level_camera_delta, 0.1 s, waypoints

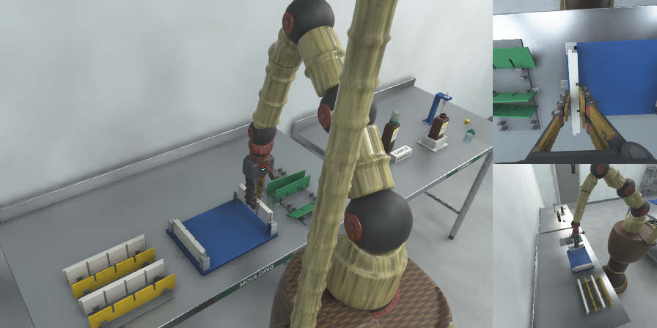R 88 961 1109, -1 100 2, -80 1 -61, 16. Base. Camera 1052, 4 59 81, 100 -6 0

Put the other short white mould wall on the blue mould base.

R499510500501499501493 B500500500
